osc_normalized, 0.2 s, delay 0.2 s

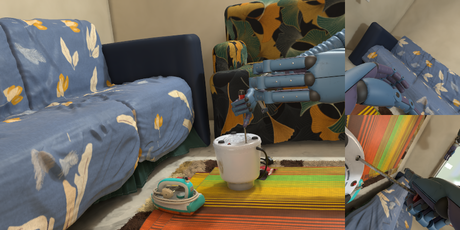R 794 -375 339, 89 32 -33, -36 93 -5, 0, tips 60 116 88, 22 36 58, 5 35 52, -12 34 47. L 498 432 575, 76 -64 -8, -64 -76 -6, 50, tips 15 -9 144, 23 -74 142, 6 -74 142, -11 -75 137. Camera 435 1004 638, 38 -90 -19, -92 -36 -12

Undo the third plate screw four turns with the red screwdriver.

[-0.055, 0.063, 0.006, -0.008, -0.007, 0.324, 1.00, 0.000, 0.000, 0.000, 0.000, 0.000, 0.000, 0.000, 0.000, 0.000, 0.000, 0.000, 0.000, 0.003, 0.000, -0.001, 0.000, 0.000, 0.000, 0.13, 0.000, 0.000, 0.000, 0.000, 0.000, 0.000, 0.000, 0.000, 0.000, 0.000, 0.000, 0.000]
